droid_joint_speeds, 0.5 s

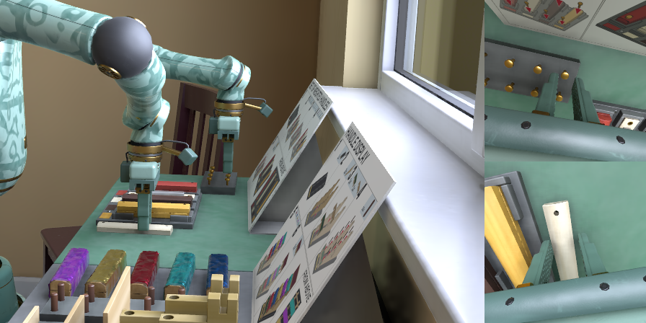R joints 89 42 -117 116 87 -75 114, 381 -183 24, 0 0 -100, -20 -98 0, 36. L joints 75 11 -73 54 96 -103 59, 599 110 63, 0 0 -100, -23 -97 0, 21. Torso joints 294. Camera 235 -1672 460, 21 95 -21, 98 -21 4

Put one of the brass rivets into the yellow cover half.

[-0.04, -0.02, -0.01, -0.05, -0.04, 0.04, -0.02, 0.68, 0.00, 0.00, 0.00, 0.00, 0.00, 0.00, 0.00, 0.81, 0.000]
